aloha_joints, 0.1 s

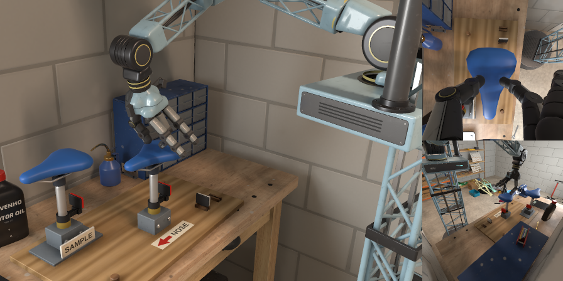R joints -8 71 66 101 -75 81 -93, 506 444 312, 8 -29 -95, -96 -26 0, 30, tips 0 -29 176, 30 123 158, 0 25 178, -30 124 158. Torso joints 862. Camera -490 1113 801, 69 -62 -38, -66 -75 3
[-0.138, 1.237, 1.154, 1.771, -1.314, 1.420, -1.631, 0.20, 0.000, -0.029, 0.176, 0.030, 0.123, 0.158, 0.000, 0.025, 0.178, -0.030, 0.124, 0.158, 0.862]

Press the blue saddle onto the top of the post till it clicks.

[-0.139, 1.237, 1.153, 1.770, -1.314, 1.420, -1.631, 0.20, 0.000, -0.029, 0.176, 0.030, 0.125, 0.156, 0.000, 0.025, 0.178, -0.030, 0.126, 0.157, 0.862]
